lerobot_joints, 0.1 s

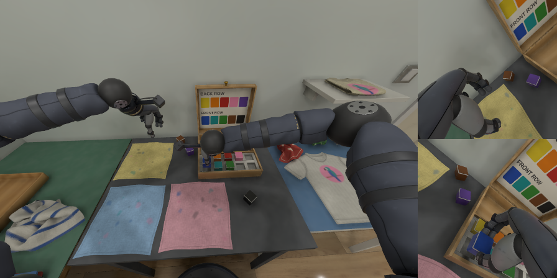R joints 100 11 -110 102 -124 68 -86, 525 50 900, 0 0 -100, 99 14 0, 31, tips 14 24 124, 24 70 125, 6 70 125, -10 42 56, -22 42 51. L joints 106 60 -98 112 70 -70 55, 559 259 1022, 0 0 -100, -100 0 0, 51, tips 15 -14 124, 24 -80 126, 7 -81 125, -10 -40 65, -21 -39 59. Torso joints 652. Base. Head 5 42. Camera 134 7 1370, 74 7 -67, 9 -100 0
{"right_j1.pos": 99.5, "right_j2.pos": 11.0, "right_j3.pos": -110.4, "right_j4.pos": 101.7, "right_j5.pos": -123.6, "right_j6.pos": 68.5, "right_j7.pos": -85.6, "right_grip.pos": 33, "right_thumb_x.pos": 14.4, "right_thumb_y.pos": 23.7, "right_thumb_z.pos": 124.3, "right_index_x.pos": 23.9, "right_index_y.pos": 70.0, "right_index_z.pos": 125.0, "right_middle_x.pos": 6.0, "right_middle_y.pos": 70.0, "right_middle_z.pos": 125.1, "right_ring_x.pos": -9.8, "right_ring_y.pos": 42.1, "right_ring_z.pos": 56.1, "right_little_x.pos": -22.0, "right_little_y.pos": 41.9, "right_little_z.pos": 50.8, "left_j1.pos": 106.2, "left_j2.pos": 60.2, "left_j3.pos": -98.1, "left_j4.pos": 111.6, "left_j5.pos": 69.7, "left_j6.pos": -70.1, "left_j7.pos": 55.5, "left_grip.pos": 53, "left_thumb_x.pos": 14.5, "left_thumb_y.pos": -14.0, "left_thumb_z.pos": 124.5, "left_index_x.pos": 23.9, "left_index_y.pos": -79.9, "left_index_z.pos": 125.6, "left_middle_x.pos": 6.7, "left_middle_y.pos": -80.8, "left_middle_z.pos": 125.0, "left_ring_x.pos": -9.6, "left_ring_y.pos": -40.1, "left_ring_z.pos": 65.5, "left_little_x.pos": -21.4, "left_little_y.pos": -38.5, "left_little_z.pos": 59.1, "t1.pos": 651.7, "forward.pos": 0.0, "left.pos": 0.0, "turn_left.pos": 0.0, "pan.pos": 5.0, "tilt.pos": 41.9}

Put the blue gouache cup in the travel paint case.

{"right_j1.pos": 99.0, "right_j2.pos": 11.0, "right_j3.pos": -110.7, "right_j4.pos": 101.6, "right_j5.pos": -124.2, "right_j6.pos": 68.2, "right_j7.pos": -85.3, "right_grip.pos": 17, "right_thumb_x.pos": 15.2, "right_thumb_y.pos": 37.3, "right_thumb_z.pos": 121.2, "right_index_x.pos": 22.5, "right_index_y.pos": 63.8, "right_index_z.pos": 124.4, "right_middle_x.pos": 6.5, "right_middle_y.pos": 63.4, "right_middle_z.pos": 123.1, "right_ring_x.pos": -9.9, "right_ring_y.pos": 42.3, "right_ring_z.pos": 56.0, "right_little_x.pos": -21.3, "right_little_y.pos": 41.1, "right_little_z.pos": 51.5, "left_j1.pos": 106.2, "left_j2.pos": 60.2, "left_j3.pos": -98.1, "left_j4.pos": 111.6, "left_j5.pos": 69.7, "left_j6.pos": -70.1, "left_j7.pos": 55.5, "left_grip.pos": 54, "left_thumb_x.pos": 14.6, "left_thumb_y.pos": -13.8, "left_thumb_z.pos": 124.5, "left_index_x.pos": 23.8, "left_index_y.pos": -79.7, "left_index_z.pos": 125.6, "left_middle_x.pos": 6.6, "left_middle_y.pos": -80.8, "left_middle_z.pos": 124.9, "left_ring_x.pos": -9.6, "left_ring_y.pos": -40.2, "left_ring_z.pos": 65.3, "left_little_x.pos": -21.2, "left_little_y.pos": -38.5, "left_little_z.pos": 59.1, "t1.pos": 651.8, "forward.pos": 0.0, "left.pos": 0.0, "turn_left.pos": 0.0, "pan.pos": 5.1, "tilt.pos": 41.9}
